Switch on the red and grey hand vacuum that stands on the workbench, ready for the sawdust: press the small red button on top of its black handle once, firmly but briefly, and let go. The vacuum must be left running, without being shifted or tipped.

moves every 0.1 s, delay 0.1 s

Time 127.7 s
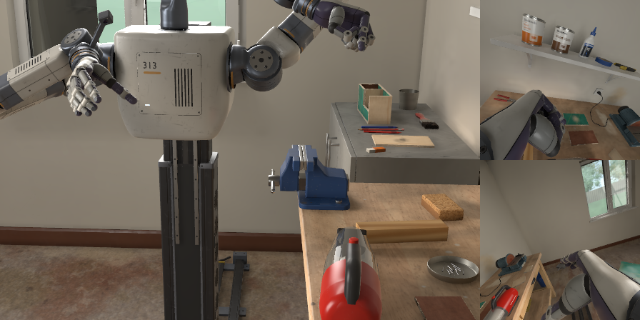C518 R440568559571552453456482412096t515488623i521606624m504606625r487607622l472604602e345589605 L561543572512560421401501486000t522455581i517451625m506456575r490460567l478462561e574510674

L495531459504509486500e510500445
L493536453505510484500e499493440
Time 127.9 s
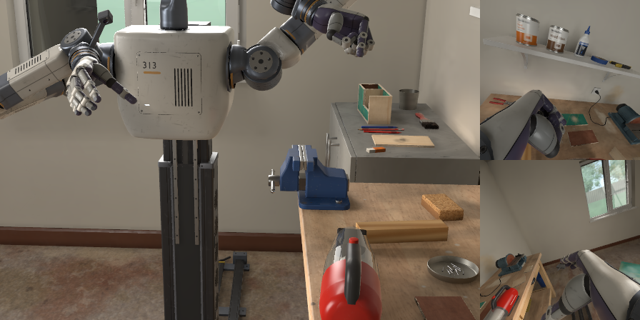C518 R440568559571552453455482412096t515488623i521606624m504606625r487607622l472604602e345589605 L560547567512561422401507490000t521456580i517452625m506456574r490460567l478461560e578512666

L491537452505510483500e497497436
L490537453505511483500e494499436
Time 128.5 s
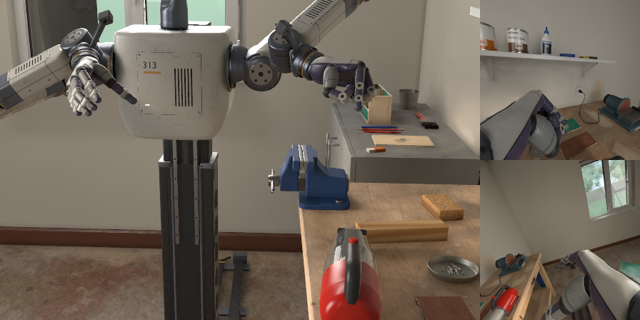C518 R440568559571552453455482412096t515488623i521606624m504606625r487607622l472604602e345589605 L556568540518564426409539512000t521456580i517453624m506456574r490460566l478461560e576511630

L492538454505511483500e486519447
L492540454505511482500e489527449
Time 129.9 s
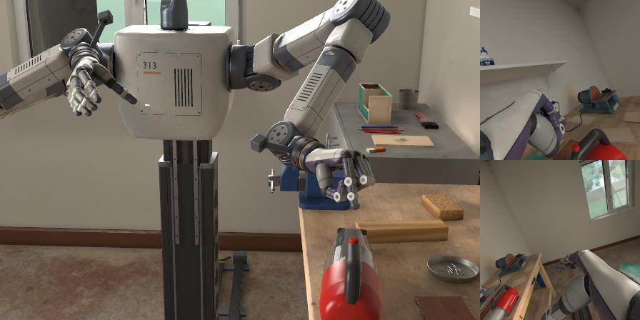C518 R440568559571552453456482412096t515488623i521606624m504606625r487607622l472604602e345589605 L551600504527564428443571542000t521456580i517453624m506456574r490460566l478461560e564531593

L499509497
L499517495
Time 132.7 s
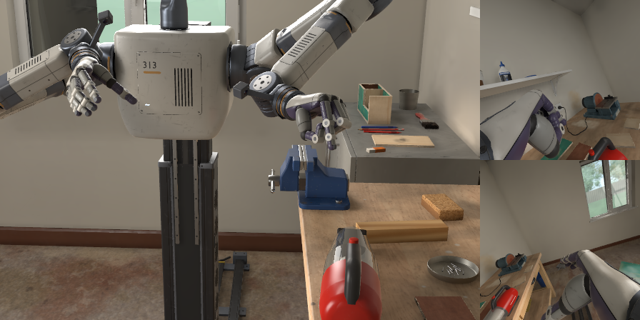C518 R440568559571552453455482412096t515488623i521606624m504606625r487607622l472604602e344589605 L542579523527564428443571542000t521456580i517452624m506456574r490460566l478461560e570519607

hold
hold
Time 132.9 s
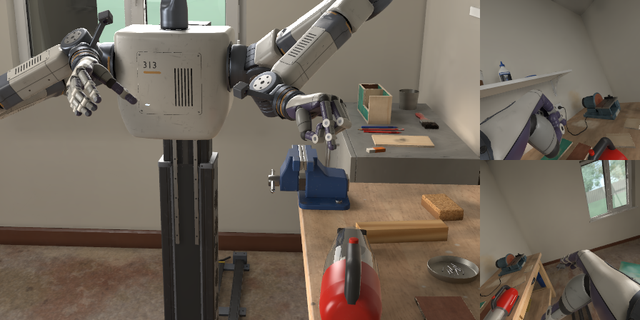C518 R440568559571552453455482412096t515488623i521606624m504606625r487607622l472604602e344589605 L543579523527564428443571542000t521456580i517452624m506456574r490460566l478461560e570519607

hold
hold
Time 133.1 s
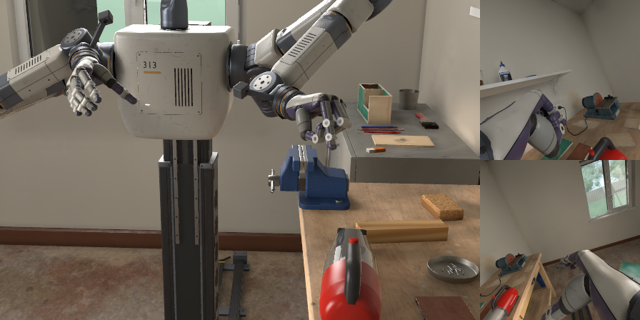C518 R440568559571552453455482412096t515488623i521606624m504606625r487607622l472604602e345589605 L543579523527564428443571542000t521456580i517452624m506456574r490460566l478461560e570519607

done
